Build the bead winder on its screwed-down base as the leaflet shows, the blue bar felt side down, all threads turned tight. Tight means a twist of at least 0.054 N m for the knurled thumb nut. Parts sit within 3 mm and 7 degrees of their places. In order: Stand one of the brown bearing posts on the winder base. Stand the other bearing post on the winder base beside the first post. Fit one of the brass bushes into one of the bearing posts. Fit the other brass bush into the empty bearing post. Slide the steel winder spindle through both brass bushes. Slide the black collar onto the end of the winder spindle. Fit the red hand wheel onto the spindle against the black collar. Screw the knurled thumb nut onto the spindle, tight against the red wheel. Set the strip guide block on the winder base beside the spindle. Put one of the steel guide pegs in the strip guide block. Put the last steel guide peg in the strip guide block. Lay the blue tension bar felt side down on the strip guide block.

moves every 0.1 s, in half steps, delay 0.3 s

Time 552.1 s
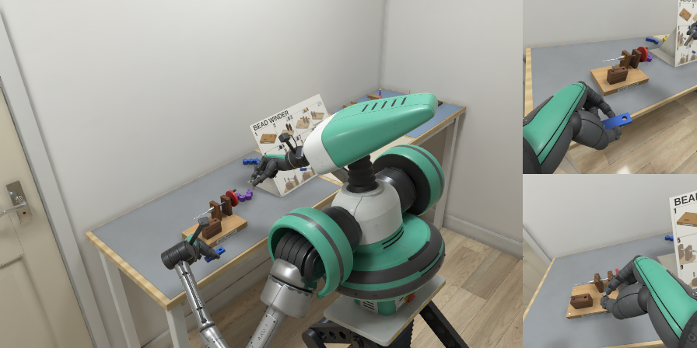C530 R484693571431567472462499593000t515537624i516555626m506544564r490542558l478541553e589721571 L452718515556574537555500417007t516470624i516441625m506456566r490458558l479459553e475720411

hold
hold
R476512500 L484500518
R451528498499500498500 L464500538
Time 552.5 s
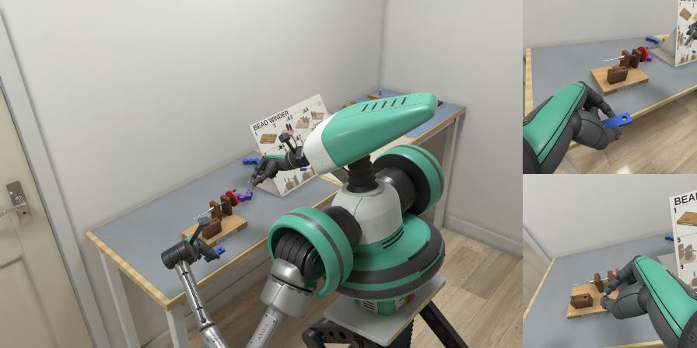C530 R485693571431566472462499593000t515537624i516555626m506544564r490542558l478541553e589721571 L452718515556574537555500417007t516470624i516441625m506456566r490458558l479459553e475720410

R427540497 L445500555
R416546498499498498500 L439500564t499494498i501506498m500500501r500500501
R411548497499498498500 L436500568t499492498i501507498m500499500r500499500
R411550497501500497500 L437500569t500491498i501509498m500500499r500499499l500500499
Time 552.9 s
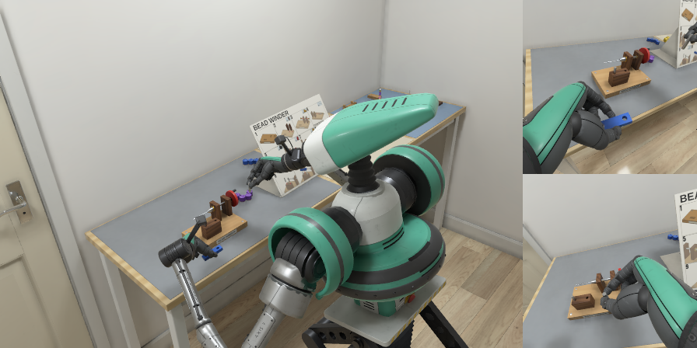C530 R480696571431567472462500592000t515537624i516555626m506544564r490542558l478541553e586722570 L449718519556574537555500417007t516470624i516441625m506456566r490458558l479459553e471720414

R413548497501500497500 L438500567t501490498i501510497m500499498r500499498l500499499
R422548497 L440498563i501511496m500500498l500499498
R449546498500500500500 L452498550t501489497i502512496r500500498
R478542499500500500500 L468500536499500503500m500500499
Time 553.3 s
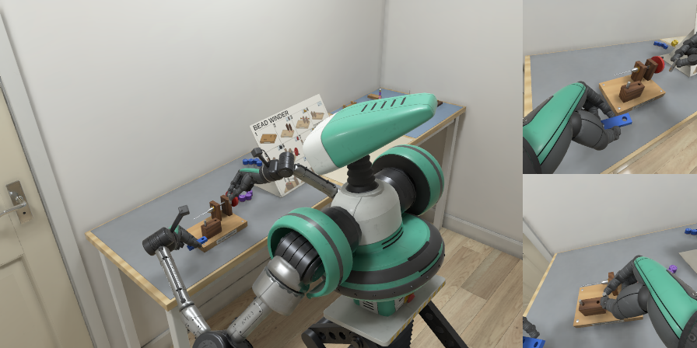C530 R462706570433568471461501592000t515537624i516555626m506544564r490542558l478541553e575722566 L436719532556574537555500416006t515469624i516441625m506455566r490458558l479459553e462718428

R497526499 L484500518i502510497m500500499
R502508499 Lt501490497i501509497
Lt501494498i501506498
Lt501496499i500505499m500500501r500500501l500500501
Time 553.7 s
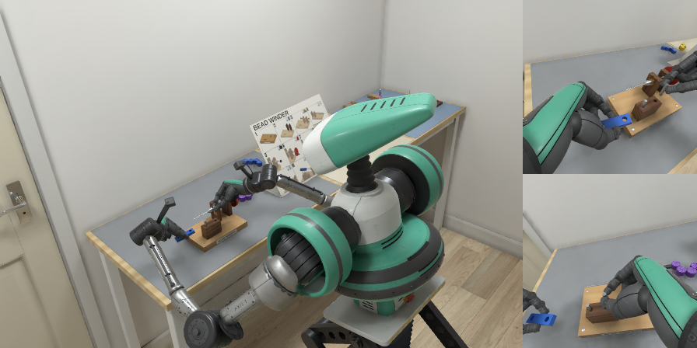C530 R451716570434569471460501592000t515537624i516555626m506544564r490542558l478541553e569723563 L425719543556574537555500416006t515470624i516441625m506455564r490457556l478458551e457715441

Lm500500502r500500502l500501502
Lt501495499m500501503r500501502
Lr500501502l501501502
L503498501
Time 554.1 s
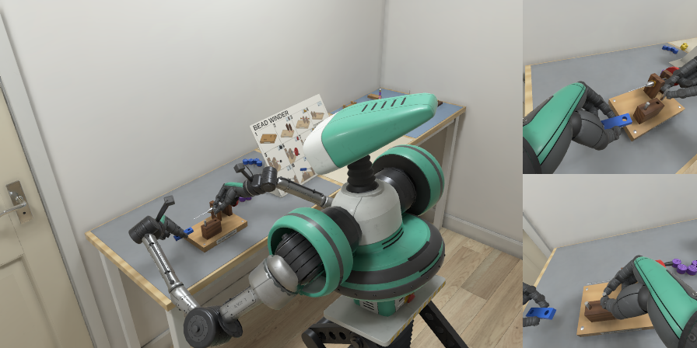C530 R451717570434569471460501592000t515537624i516555626m506544564r490542558l478541553e570723563 L425719544556574537555500416007t515470624i516441626m507455563r490457556l478458551e456714442

R500498500
hold
hold
hold
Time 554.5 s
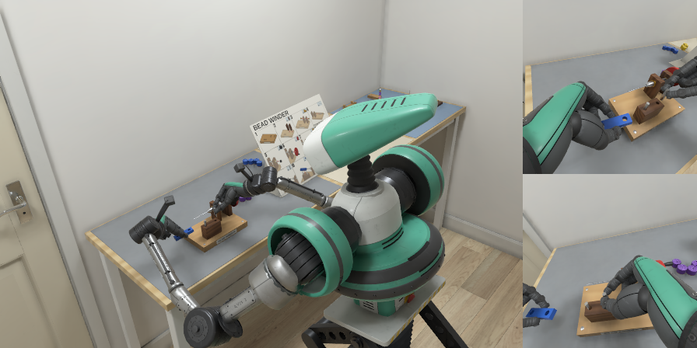C530 R451717570434569471460501592000t515537624i516555626m506544564r490542558l478541553e570723563 L425719544556574537555500417006t516470624i516441626m507456566r490458559l479460554e456714442

R500504500496500502500e504498505
R500510500492500501500
R499514503492500501500
R499512503495500502500
hold
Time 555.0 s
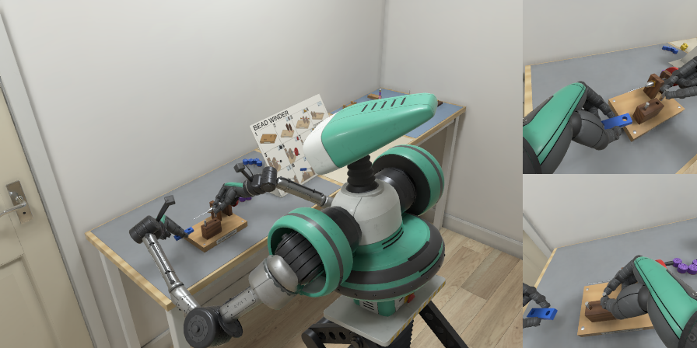C530 R451718570433568470461502592000t515537624i516555626m506544564r490542558l478541553e570723563 L425719544556574537555500417006t516470624i516441626m507456566r490458559l479460554e456715442

hold
R502500499
hold
hold
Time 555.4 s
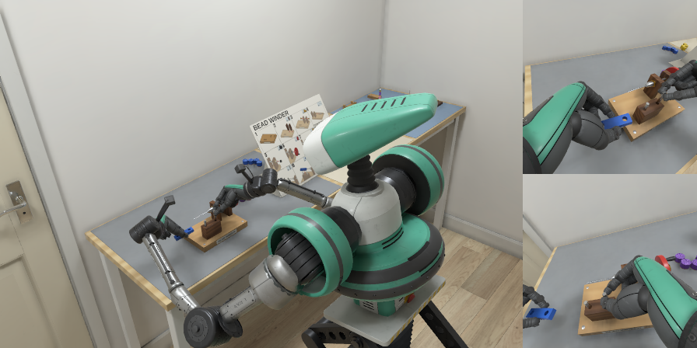C530 R451719570433566467460505592000t515537624i516555626m506544564r490542558l478541553e571724563 L425719544556574537555500417006t516470624i516441626m507456566r490458559l479460554e456715442

hold
R499500498
R497502499499500498500
hold
R499502498
hold
R502502499
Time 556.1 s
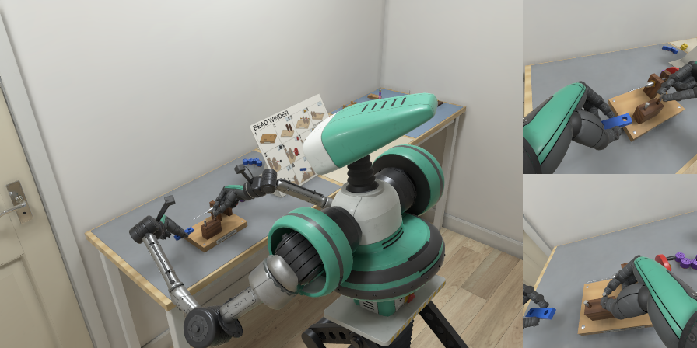C530 R450720570433567467461505592000t515537624i516555626m506544564r490542558l478541553e571724562 L425719544556574537555500417006t516470624i516441626m507456566r490458559l479460554e456715442

hold
R501502502
R500502500
hold
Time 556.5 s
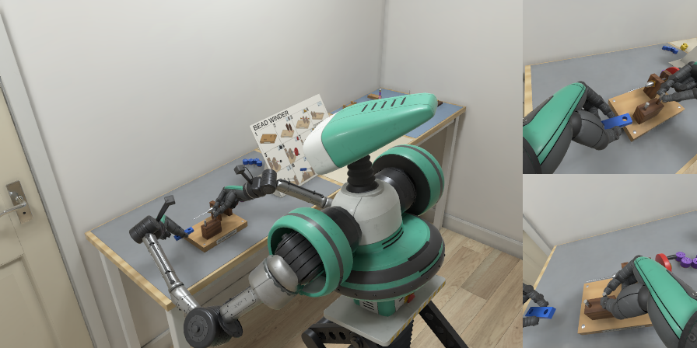C530 R450720570433567467461505592000t515537624i516555626m506544564r490542558l478541553e570724562 L425719544556574537555500417006t516470624i516441626m507456566r490458559l479460554e456715442

R500502500
R500502500
Rt502507498
hold
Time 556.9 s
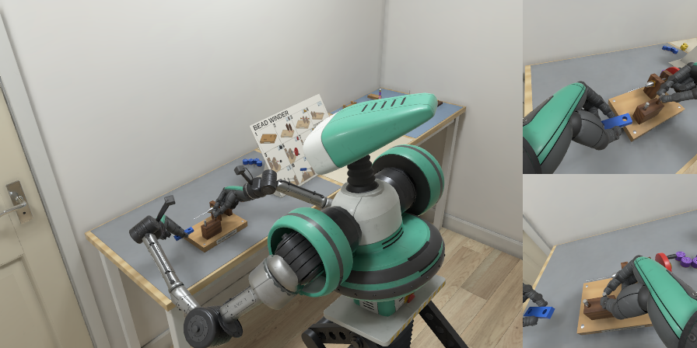C530 R450721570433567467461505592000t515537624i516555626m506544564r490542558l478541553e571724562 L425719544556574537555500417006t516470624i516441626m507456566r490458559l479460554e456715442

hold
R502504499
R502510499
R502514499
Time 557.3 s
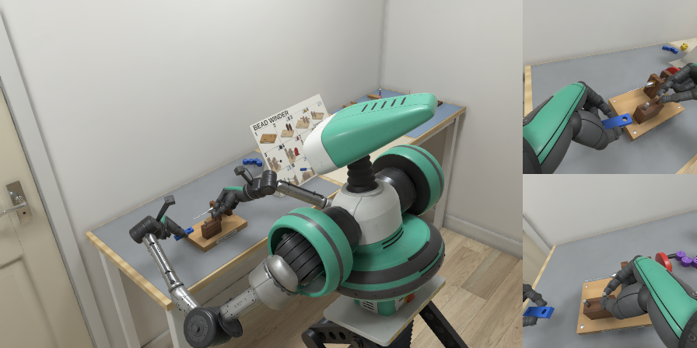C530 R450721570433567467461505592000t516537624i516555626m506544564r490542558l478541553e571724562 L425719544556574537555500417006t516470624i516441626m507456566r490458559l479460554e456715442

R500514500
R500508500
hold
hold
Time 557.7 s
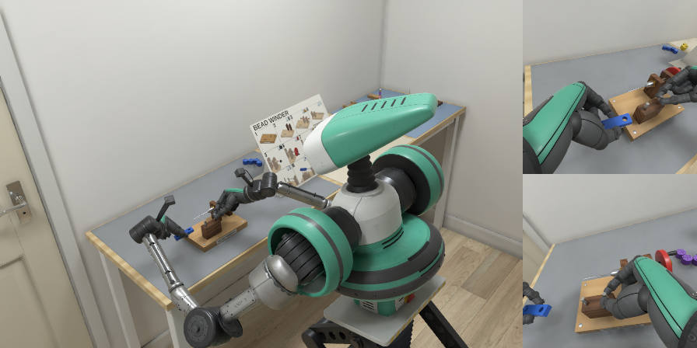C530 R450723570433567467461505592000t516537624i516555626m506544564r490542558l478541553e572725562 L425719544556574537555500417006t516470624i516441626m507456566r490458559l479460554e456715442

Rt501504499i501496499
Rt500501500i500499500
Rt500499500i500501500
Rt500498500i500501500
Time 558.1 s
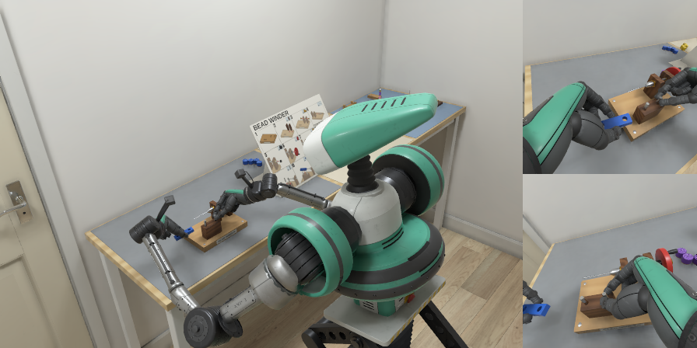C530 R450724570433567467461505592000t516537624i516555626m506544564r490542558l478541553e572725561 L425719544556574537555500417006t516470624i516441626m507456566r490458559l479460554e456715442

Rt500498500i500502500
Rt500497500i499503500
Rt500493500i499509500m500499503r500499502l500499502
Rt500495500m500499505r500498504l500499504
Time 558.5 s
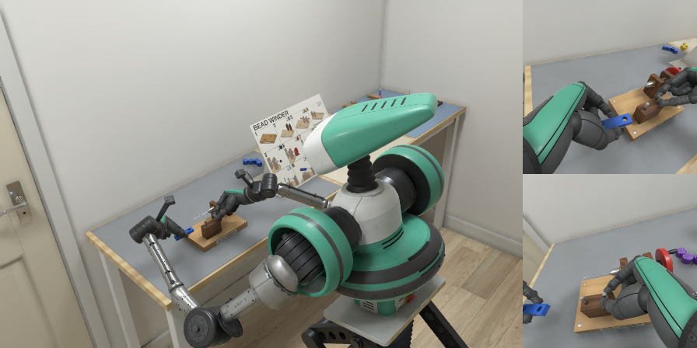C530 R450724570433567467461505592001t516535625i516557626m506544564r490542558l478541553e572725561 L425719544556574537555500417006t516470624i516441626m507456566r490458559l479460554e456715442

Ri499506500m500500504r500497504
Rm500500502r500498504l500500503
Rm500500502r500499503
Rm500500502l500500502
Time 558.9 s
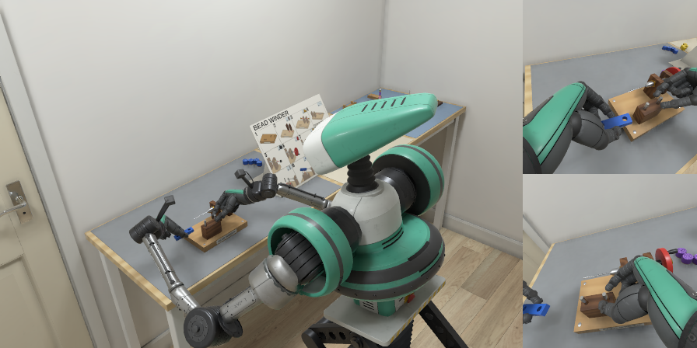C530 R450724570433567467461505592010t515529625i515564626m506543568r490541561l478540555e572725561 L425719544556574537555500417006t516470624i516441626m507456566r490458559l479460554e456715442

R510490502m500500502r500500502 L501494502498498501500
R525474511m500500502r500501502l501499502 L502482505497494503500t500496499i501506498m500500501
R536448517m500500502 L505470511495490509500
R540422517m500500502 L506460515492486512500
R537428495505492498500m500500502 L507456516492484512500
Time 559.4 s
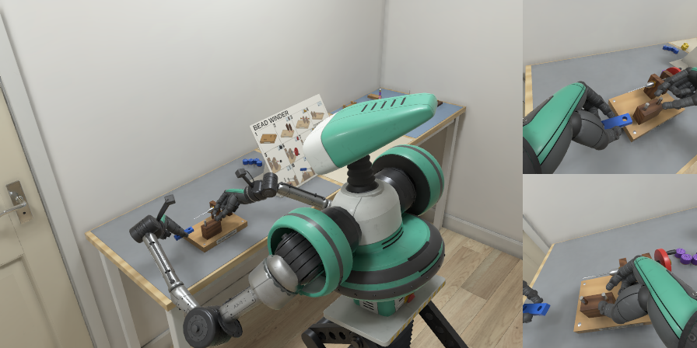C530 R452723570433567467461505592011t516529625i515566626m506543571r490539565l478540558e572725562 L425718544555575537556500417006t516470624i516441626m507456566r490458559l479460554e456714442

R528466455512480493500e507486521 L507458516492484512500
R518500433513474490500m500501502e507492512 L506464515493488510500
R512510438511478491500 L505472511494492507500
R508508459508484494500 L502482505496494506500
